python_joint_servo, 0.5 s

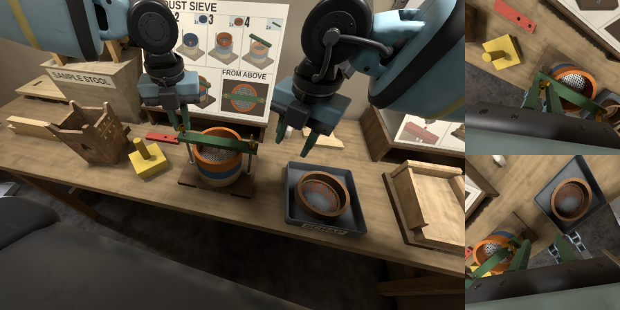R joints 128 17 -83 95 -82 99 -77, 485 -28 972, 0 0 -100, -41 -91 0, 48. L joints -22 138 53 108 114 -74 75, 493 233 953, 0 0 -100, 37 -93 0, 15. Torso joints 356. Base. Camera 205 21 1251, 60 17 -78, 28 -96 0
right.servo_j([2.233, 0.293, -1.451, 1.655, -1.438, 1.720, -1.346])
right.gripper.move(0.048)
left.servo_j([-0.378, 2.409, 0.932, 1.877, 1.992, -1.292, 1.303])
left.gripper.move(0.015)
torso.move(0.356)
base.move(0.000, 0.000, 0.000)

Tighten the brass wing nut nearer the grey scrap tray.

left.servo_j([-0.376, 2.414, 0.914, 1.880, 1.990, -1.273, 1.385])
left.gripper.move(0.000)
